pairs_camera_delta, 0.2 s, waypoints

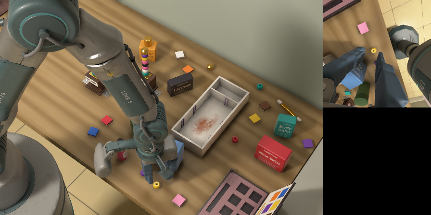R -25 175 1250, 0 59 81, -97 19 -14, 32. Base. Camera 1176, 0 -59 -81

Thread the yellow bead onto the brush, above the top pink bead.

position x=-1 y=+12 z=+17 rotation rx=-0.2 ry=+0.3 rz=-0.1 | base forward=+0 left=+0 turn_left=+0.0
